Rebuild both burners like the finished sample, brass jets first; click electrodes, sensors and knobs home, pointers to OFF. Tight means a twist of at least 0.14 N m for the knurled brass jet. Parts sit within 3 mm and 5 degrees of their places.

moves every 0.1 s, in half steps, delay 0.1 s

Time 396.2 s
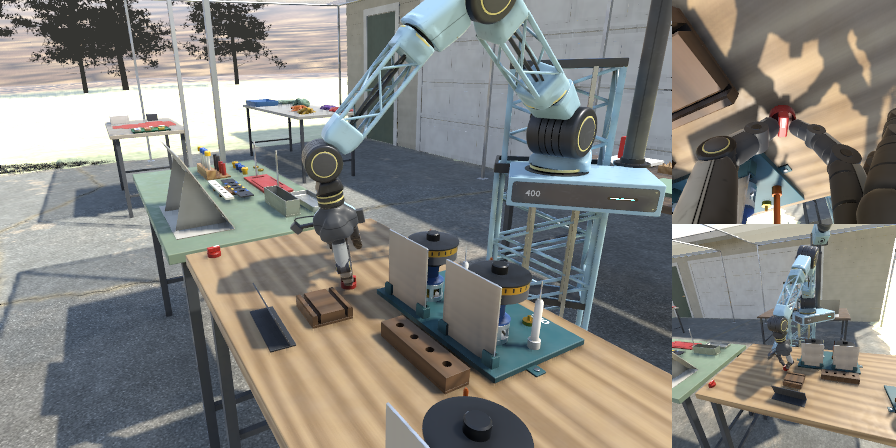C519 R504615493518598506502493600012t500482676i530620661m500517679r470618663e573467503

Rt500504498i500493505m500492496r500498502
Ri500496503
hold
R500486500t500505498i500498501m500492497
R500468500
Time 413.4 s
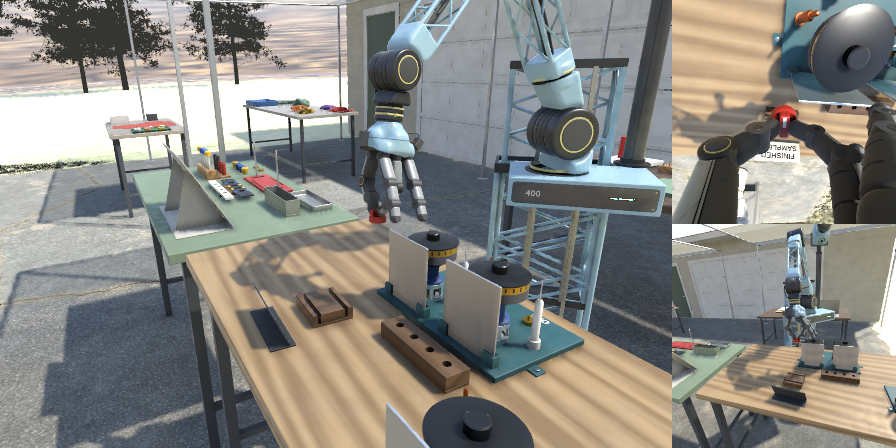C519 R524571482487598485551493414008t500484676i530607671m500515677r470599675e602432549

R613500438
R612500440498502499500
R612500440
R615498439
R613500438501500498500
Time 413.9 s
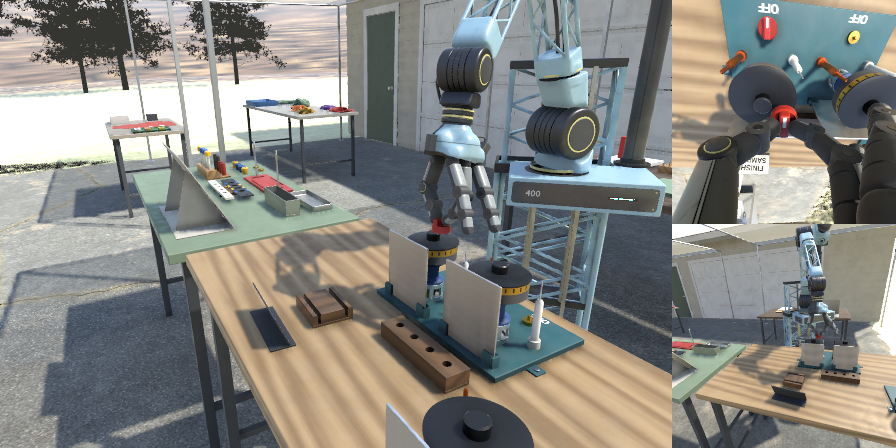C519 R555572465486598485549493413008t500484676i530607671m500515677r470599675e617427543

R612500440501502498500
R610508441
R607520444
R589542450e489510462
R565564463499502497500
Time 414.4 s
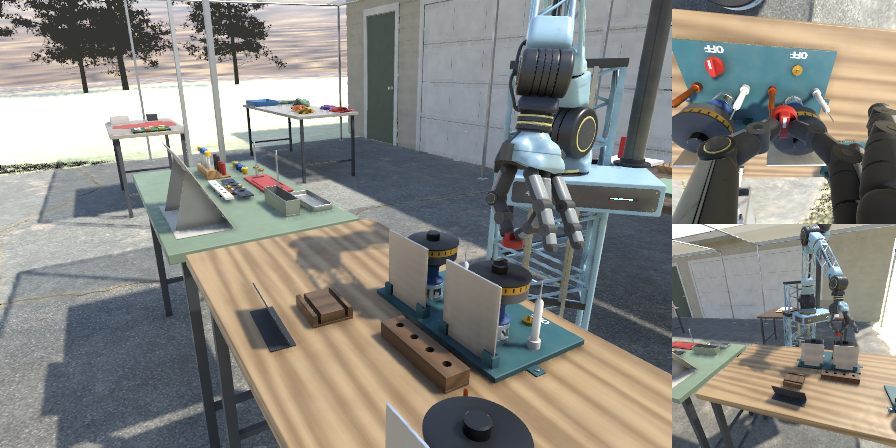C519 R586576447486598485549494413008t500484676i530607671m500515677r470599675e625427534

R540582479
R518592492
R505592498
R500584500
R501566503t500511495m500486495r500500499
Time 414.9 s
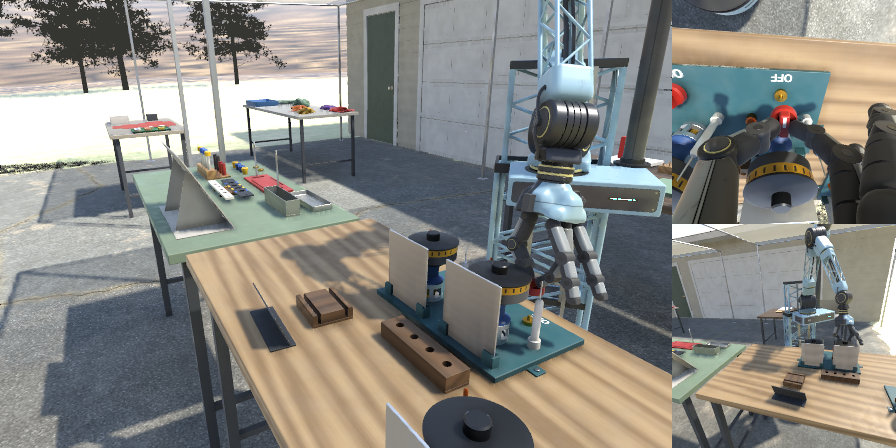C519 R592597444487598485547493412008t500484676i530607671m500515677r470599675e617433519

R501544503
R499522502
Rr500496501
hold
hold
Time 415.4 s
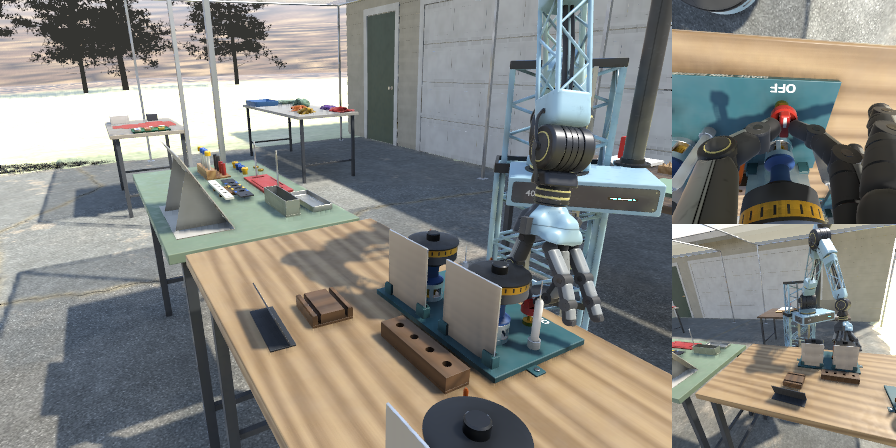C519 R592606444487598485548493412008t500484675i530607671m500515677r470596675e615438510

hold
R500502500
R498504499502500501500
R498504499503502499500
R498504499503504499500
R497506501503502499500
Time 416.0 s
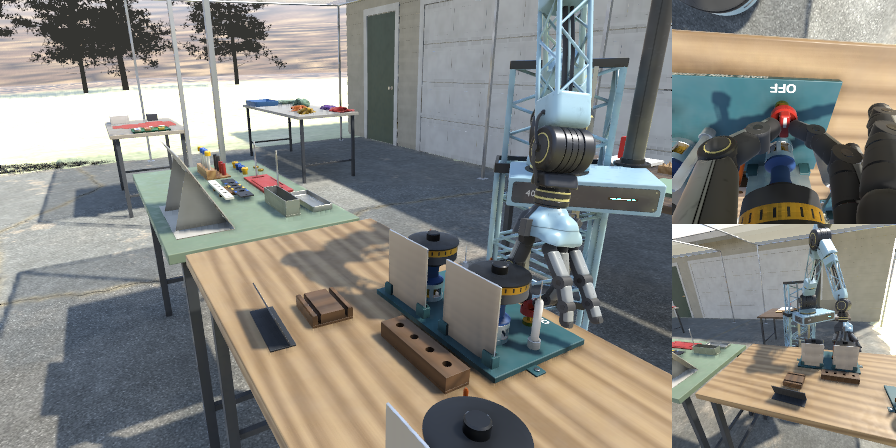C519 R592607444488598486547494412008t500484675i530607671m500515677r470594676e614438509

R500508500503500499500
R500508500
R499508502
R499510502
R500510500
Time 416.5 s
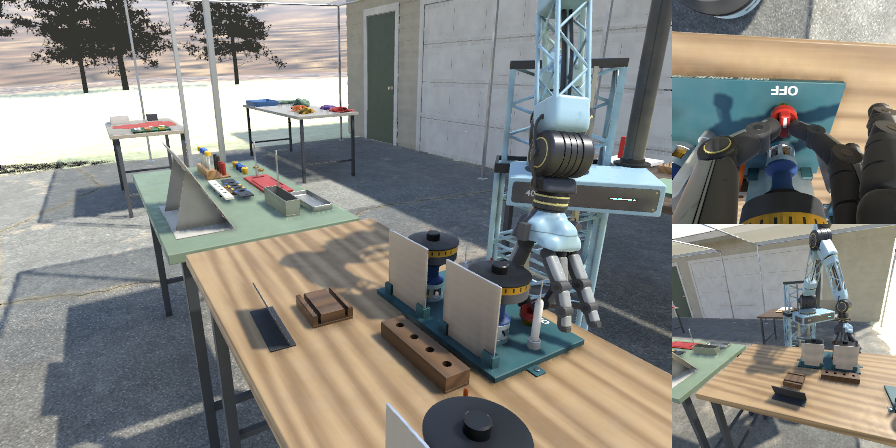C519 R591609444488599488546494412008t500484675i530607671m500515677r470594676e613440507

R500508500
R500504500
hold
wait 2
R500502500
R500506500
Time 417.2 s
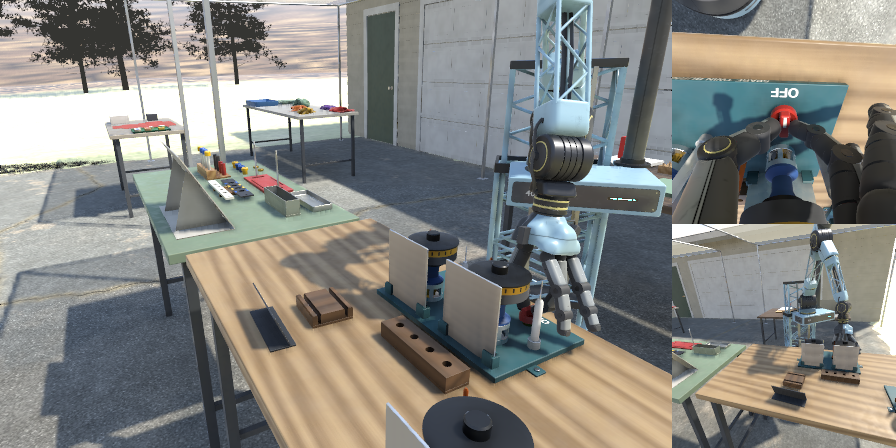C519 R592610444488599488546494412008t500484675i530607671m500515677r470594676e613440505

R500510500
R498514499
R497518501
R497522501t500510496m500484494
R498524499
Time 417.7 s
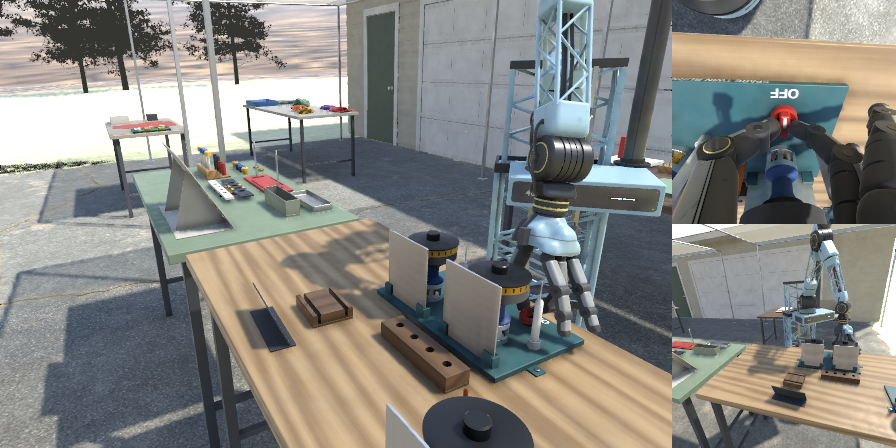C519 R592611444488598487546494412008t500484675i530607671m500515677r470594676e613441505

R498528499
R499502497
R498500499
hold
hold
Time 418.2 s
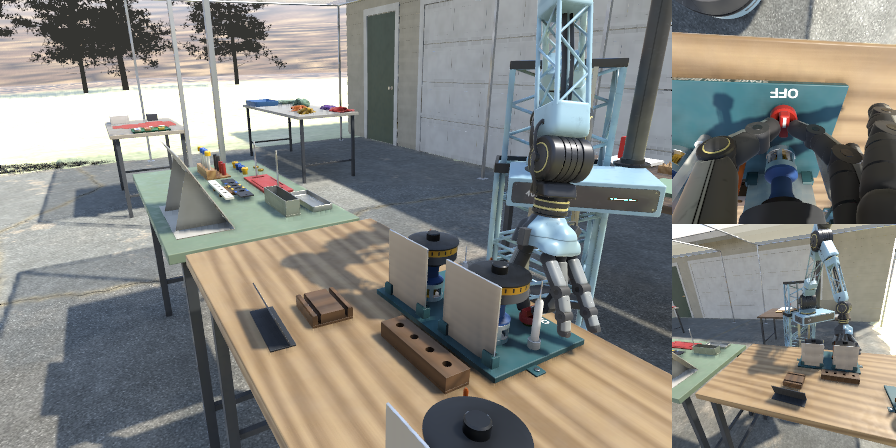C519 R592611444488599488546495411008t500483675i530607671m500515677r470594676e613441505

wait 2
Rt500509497m500486495
Rt500504499m500494498
Rt500499500m500500501
Rm500501500
hold
R497504501t500499500m500501500
Rt500498500i500501499m500502500r500502499
Rt500496500m500503501
Rt500497500m500504501
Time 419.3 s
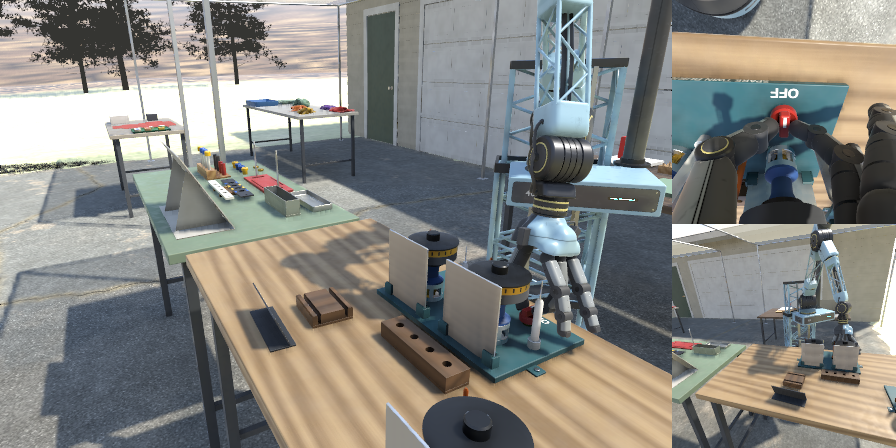C519 R592611444488599488546494412012t500481675i530607671m500516677r470595676e613441505

Rm500504501
Rt500500499
R500490500500502500500t500497500i500504497m500508501r500507497
R501474503t500496500i500510493m500509502r500514492
R505448510503508499500i500513491m500505501r500521488
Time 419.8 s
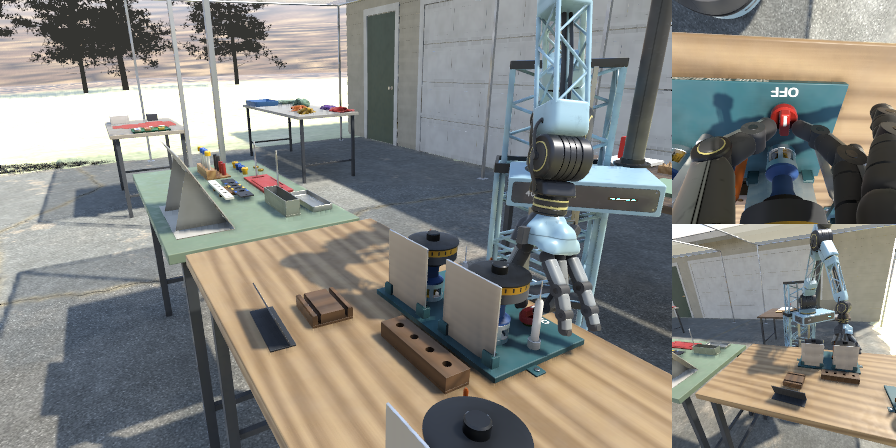C519 R591609444488599488546494411021t500478675i530610669m500522677r470600674e613440506

R510422519503514497500t500497501i500511491m500501501r500519488
R515404529505524493500t500495500i500507494m500503500r500514490
R519398539508532490500t500492500i500505496m500506500r500507494
R521396542508534490500t500489500m500509500r500504496
R522396543508536490500t500488500m500511500r500503498
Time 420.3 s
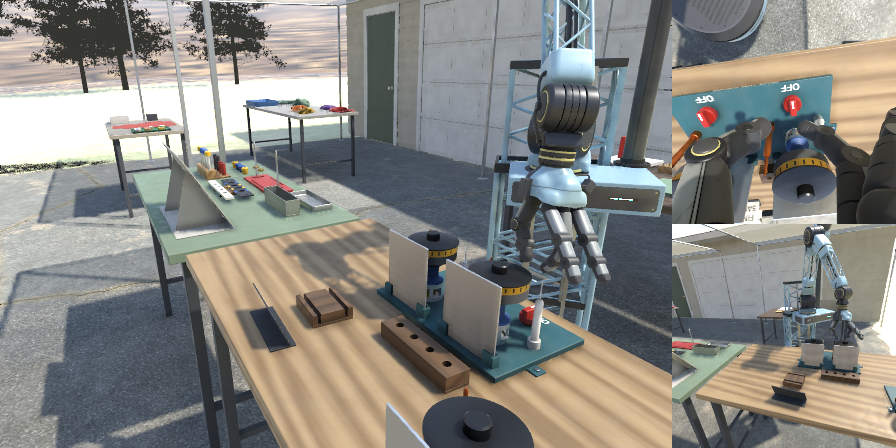C519 R595586452491599494527496404035t500470676i530622659m500528678r470622659e621430525

R522398543507536488500t500488500m500511500
R519402539507532488500t500492500i500501499
R514422531505524491500m500504500
R509446521503516493500
R505472508502508494500
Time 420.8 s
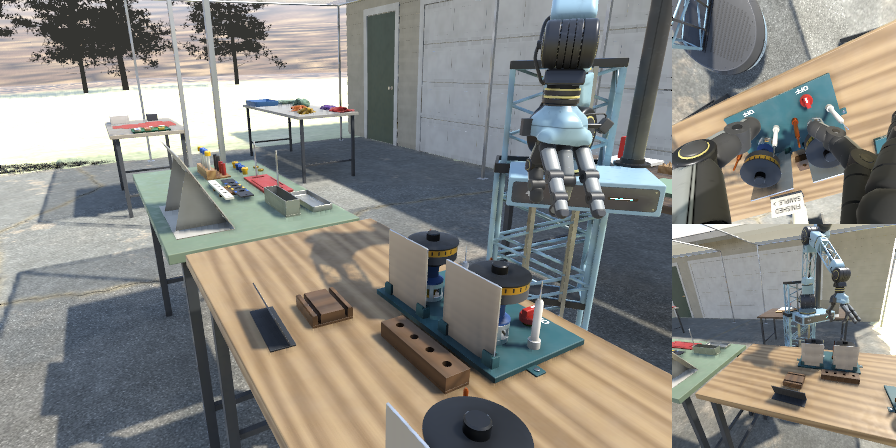C519 R601561462499600499498499400059t500458676i530625657m500540678r470625657e641423546

R501490503
hold
hold
hold
hold
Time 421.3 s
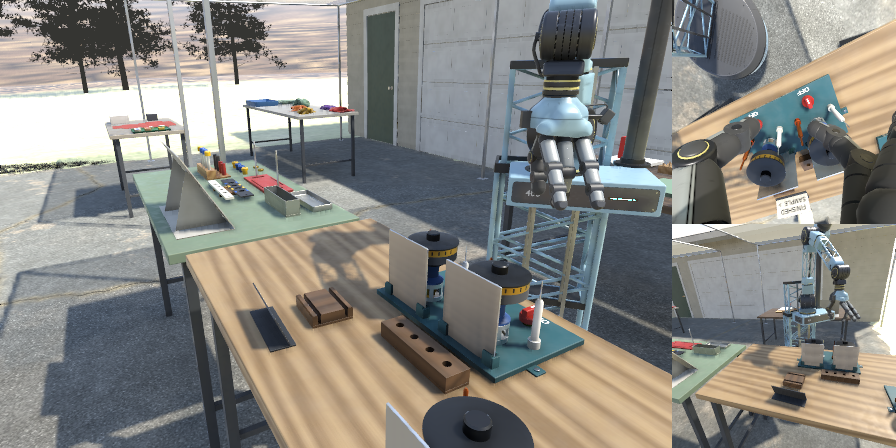C519 R601560463500600500497500400059t500458676i530625657m500540678r470625657e642423547

hold
hold
hold
hold
hold
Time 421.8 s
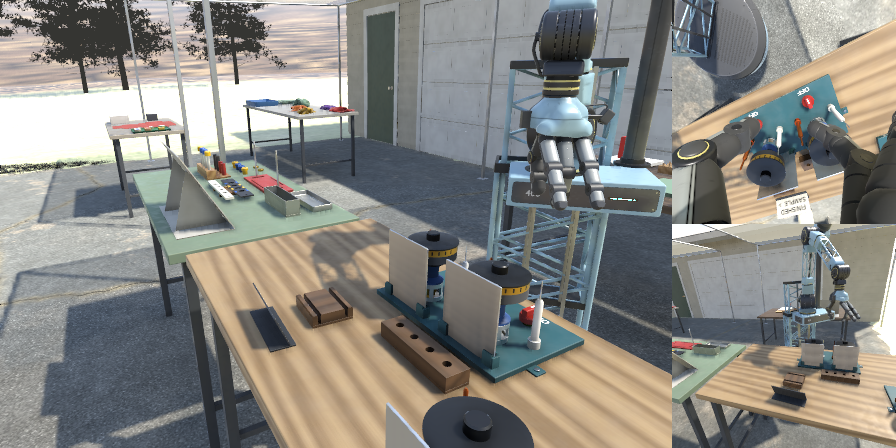C519 R601560463500600500497500400059t500458676i530625657m500540678r470625657e642423547

done
